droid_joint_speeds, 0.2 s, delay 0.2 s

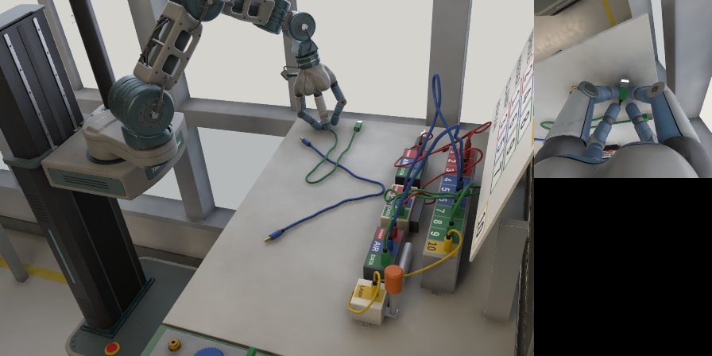R joints 18 -78 37 90 22 48 18, 522 285 883, 24 -9 -97, 89 42 18, 23, tips 0 -22 158, 21 0 158, 0 20 157, -20 0 157. Torso joints 579. Base. Camera 938 -901 1634, -37 72 -59, 92 38 -12

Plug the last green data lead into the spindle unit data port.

[0.16, -0.18, -0.17, 0.28, -0.17, -0.26, -0.51, 0.88, 0.000, 0.000, 0.000, -0.009, 0.000, -0.004, 0.000, 0.000, 0.000, 0.000, 0.000, 0.000, 0.000, 0.000, 0.000, 0.00]
